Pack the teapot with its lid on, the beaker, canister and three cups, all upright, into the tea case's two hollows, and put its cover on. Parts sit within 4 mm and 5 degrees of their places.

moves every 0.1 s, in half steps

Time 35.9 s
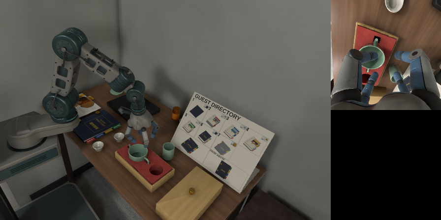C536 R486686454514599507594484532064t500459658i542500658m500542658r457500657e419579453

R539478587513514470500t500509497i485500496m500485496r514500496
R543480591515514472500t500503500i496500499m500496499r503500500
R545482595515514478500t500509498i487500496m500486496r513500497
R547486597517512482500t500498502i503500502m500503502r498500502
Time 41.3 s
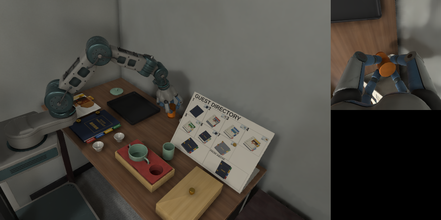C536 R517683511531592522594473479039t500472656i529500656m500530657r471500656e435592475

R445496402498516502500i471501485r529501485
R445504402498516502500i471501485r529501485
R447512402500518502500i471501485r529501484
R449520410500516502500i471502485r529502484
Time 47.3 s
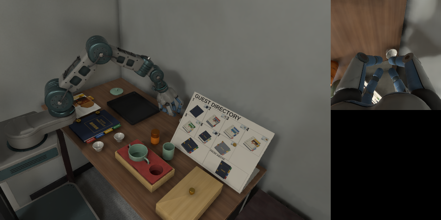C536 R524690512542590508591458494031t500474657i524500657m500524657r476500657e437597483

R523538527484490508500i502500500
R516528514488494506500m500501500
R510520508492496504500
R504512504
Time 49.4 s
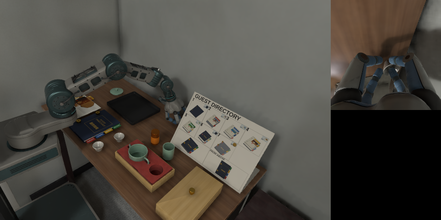C536 R533709516538593501592462503028t500476657i524500657m500523658r476500657e449617490

Rt500504500i495500500m500494500r504500500
Rt500504500i495500500m500495500r504500500
Rt500504500i495500500m500494500r505500500
Rt500504500i495500500m500494500r505500500
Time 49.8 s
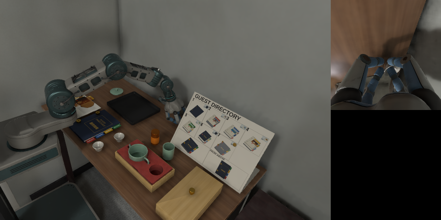C536 R533709516538593501592462503017t500481657i519500658m500517658r481500657e449617490

Rt500504500i495500500m500494500r505500500
Rt500504501i499500500m500497500r502500500
Rt500504500m500500499r500500499
Rt500505500i500500499r500500499
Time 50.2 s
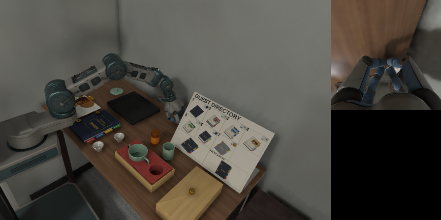C536 R533709516538593501592462503010t500486658i517500658m500515659r482500658e449617490

Rt500506500
Rt500505500
Rt500505500
Rt500504497i491500496m500491496r508500496
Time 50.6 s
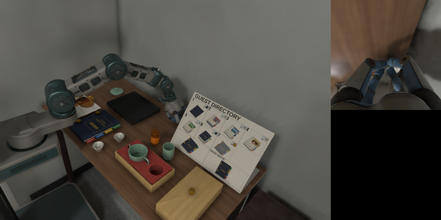C536 R533709516538593501592462503004t500492658i518500658m500515658r482500657e449617490

Rt500510493i480500490m500480489r519500490
Rt500515488i471500482m500471481r529500482
Rt500514489i472500481m500471480r528500482
R500498500t500514490i472500481m500469479r528500482
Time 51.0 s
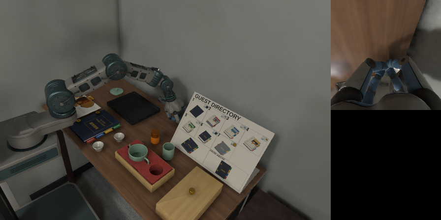C536 R533709516538593501592462503000t500497654i513500656m500513657r486500656e449617490

R500488500r527500482
R500476500
R498468500
R496464500
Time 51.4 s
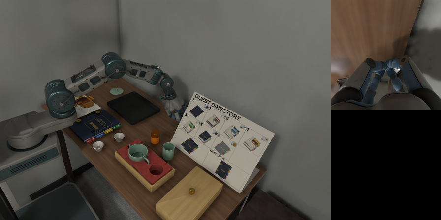C536 R532705516538593501592462503000t500497654i513500656m500513657r486500656e448615490

R484464494
R468462487
R441460476500502498500m500470478
R417462465
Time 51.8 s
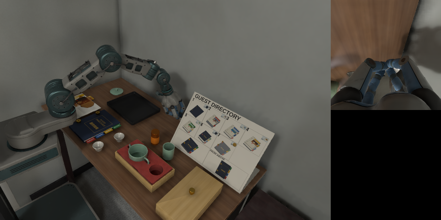C536 R526698513539592501592461503000t500497654i513500656m500513657r486500656e442605488

R401472459500500498500
R399482457500500498500
R397494457
R397500457498500500500
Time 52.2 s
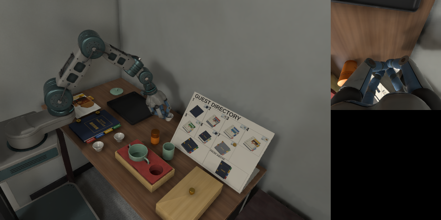C536 R505693505541591502591459502000t500497654i513500656m500513657r486500656e426589483

R397508457498500498500r527501482e430462488
R399516459r527501482e436470490
R407526463r527501482e450480492
R423530466500502500500i473501482r527501482e468488493
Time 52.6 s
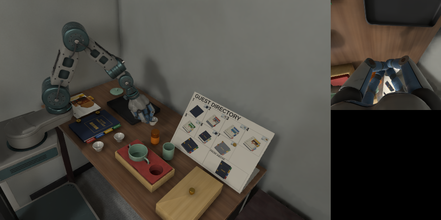C536 R485696496542591502591458503000t500497653i513500656m500513657r487500656e413582480

R445532476i473501482r527501482
R464528485i473501482r527501482
R482522493i473501482r527501482
R490514496i473501482r527501482
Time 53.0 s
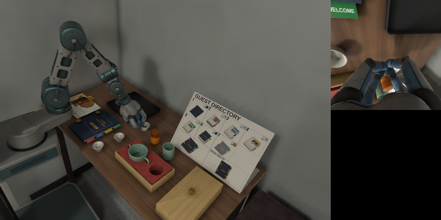C536 R476702493543590501590457502000t500497653i513500656m500513657r487500656e412582480

Ri473501482r527501482
Ri473501482r527501482
Ri473501482r527501482
Ri473501482r527501482
Ri473501482m500469478r527501482
R500502500500500498500i473501482r527501482
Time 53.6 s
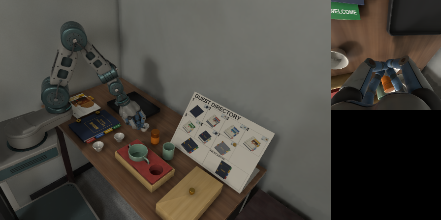C536 R476703492542591501591458502000t500497653i513500656m500512657r487500656e412582480

R500508500i473501482r527501482
R500514500i473501482r527501482
R502520500498498498500i473501482r527501482
R502524498i473501482r527501482
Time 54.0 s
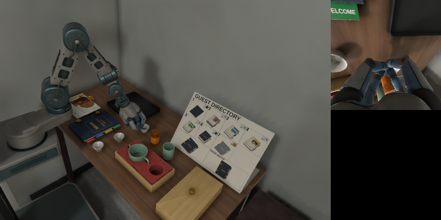C536 R476706492543590501590457503000t500497653i513500656m500512657r487500656e415584481

R502526500i473501482r527501482
R500520498i473501482r527501482
R500514500i473501482r527501482
R500508500i473502482r527502482
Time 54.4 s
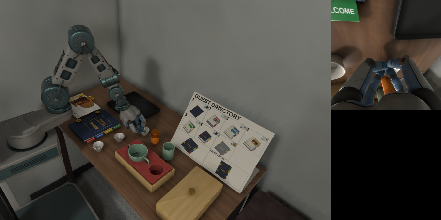C536 R476710492544590501590456503000t500497653i513500656m500512657r487500656e419586483

Ri473502482r527502482
Ri473502482r527502482
Ri473502482r527502482
Ri473502482r527502482
Rt500510493i479501487m500476484r521501487
Rt500504498i493501497m500491496r507501497
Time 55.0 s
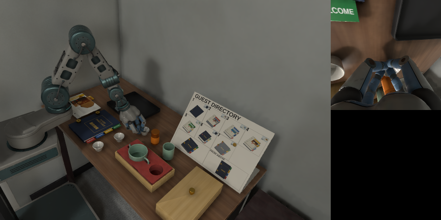C536 R476710492544590501590456503000t500497654i513500656m500513657r486500656e419586483

Rt500499500i501500500m500501500r499500500
Rt500497500i503500500m500503500r497500500
Rt500495499i504500499m500504499r496500499
Rt500487501i507500500m500509499r492500500
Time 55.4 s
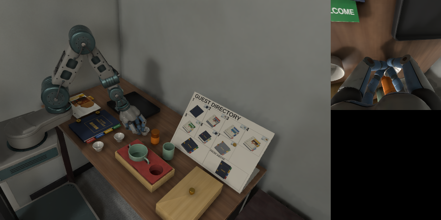C536 R476710492544590501590456503006t500492653i517500656m500517657r482500656e419586483

Rt500485503i506500501m500510500r495500501
Rt500488503m500505500r496500501
R500498500m500501501r498500501
R500488500t500497502
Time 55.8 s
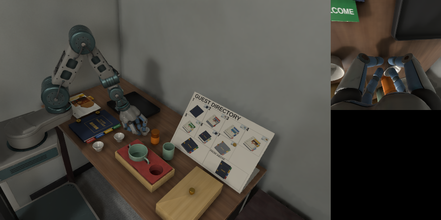C536 R476710492544590501590456503027t500478657i522500657m500524657r477500657e419586483

R500476500t500498501
R500462500i501500500
R500450500
R500446500
